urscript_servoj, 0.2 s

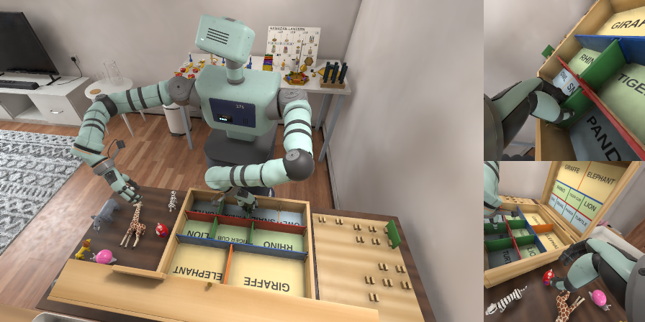R joints 62 77 -44 100 133 -68 18, 515 -220 200, -27 34 -90, 77 63 0, 34, tips 13 16 104, 20 62 105, 6 63 105. L joints 97 34 -100 109 -137 133 -35, 391 140 54, 0 10 -100, 15 -98 -10, 1, tips 13 -31 104, 20 -45 106, 5 -46 105. Torso joints 193. Base. Camera 854 257 818, -67 -20 -71, -28 96 -1
servoj([1.0769, 1.3376, -0.7599, 1.7476, 2.3132, -1.1926, 0.3085]) # right
rq_move(148) # right
set_thumb([0.013, 0.016, 0.104]) # right
set_index([0.020, 0.062, 0.105]) # right
set_middle([0.006, 0.063, 0.105]) # right
servoj([1.6979, 0.5964, -1.7532, 1.8949, -2.3993, 2.3139, -0.6087]) # left
rq_move(250) # left
set_thumb([0.013, -0.031, 0.104]) # left
set_index([0.020, -0.045, 0.106]) # left
set_middle([0.005, -0.046, 0.105]) # left
set_torso([0.193])
set_base([0.000, 0.000, 0.0000])

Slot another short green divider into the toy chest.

rq_move(147) # right
set_middle([0.006, 0.062, 0.105]) # right
servoj([1.6847, 0.5905, -1.7582, 1.8866, -2.4075, 2.3023, -0.6019]) # left
rq_move(255) # left
set_thumb([0.015, -0.042, 0.101]) # left
set_index([0.019, -0.038, 0.103]) # left
set_middle([0.005, -0.042, 0.103]) # left
